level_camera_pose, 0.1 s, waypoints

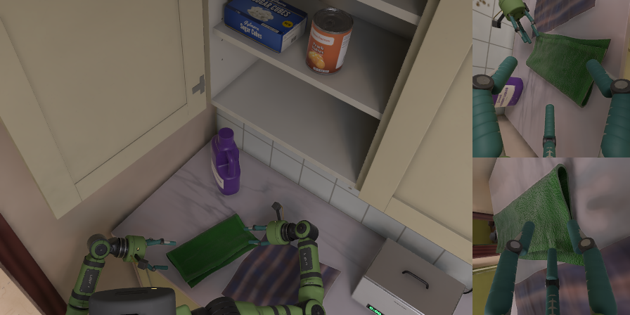R 89 1488 819, -77 58 28, 54 35 77, 48. L -192 1394 696, 87 46 17, -7 45 -89, 92. Camera 1534, 2 79 62, 100 -2 0
R522872455423558528554535577048 L452848424587546517493545411092

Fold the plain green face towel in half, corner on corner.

R522875455422557525551535579048 L452849424587546516493545411091
